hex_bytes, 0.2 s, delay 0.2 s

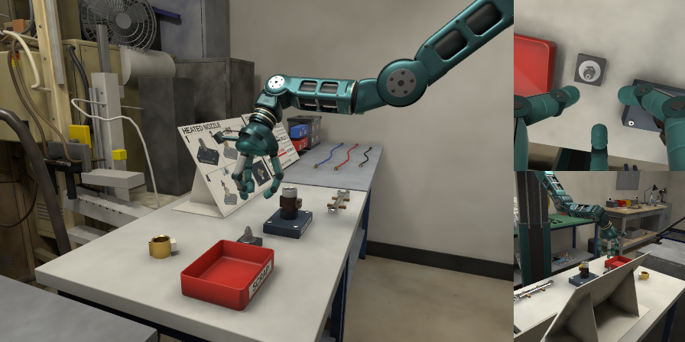R -6 230 748, -6 100 1, 66 4 75, 46, tips 0 -32 152, 27 15 152, -27 15 152. Base. Camera 369, 0 24 97, 100 0 0

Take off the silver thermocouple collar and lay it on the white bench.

80BA227EA7EE7EA84F949800800800800800800800800800800800800
